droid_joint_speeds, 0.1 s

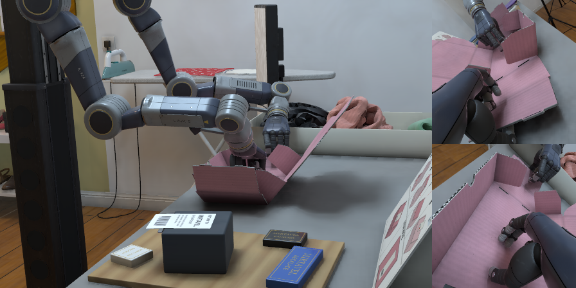R joints -19 28 15 61 30 -85 -88, 477 -24 777, 0 0 -100, -2 100 0, 42, tips 17 16 124, 24 74 125, 6 72 125, -10 42 58, -22 41 53. L joints 34 29 -10 50 57 -96 -109, 470 248 776, 5 -29 -96, -17 94 -29, 27, tips 16 -18 106, 16 -77 107, 6 -43 74, -10 -40 66, -21 -39 60. Torso joints 630. Base. Camera 954 -1437 1225, -35 91 -22, 94 35 -4

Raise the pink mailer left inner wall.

[0.00, 0.00, 0.00, 0.00, 0.00, 0.00, 0.00, 0.72, 0.000, -0.010, 0.009, 0.000, 0.000, 0.000, 0.000, 0.018, -0.001, 0.000, -0.003, 0.012, 0.000, 0.000, 0.000, -0.08, -0.14, 0.06, 0.53, 0.13, -0.19, 0.35, 0.72, 0.000, 0.000, 0.000, 0.000, 0.000, 0.000, 0.000, 0.000, 0.000, 0.000, 0.000, 0.000, 0.000, 0.000, 0.000, 0.000, 0.000, 0.000, 0.00]
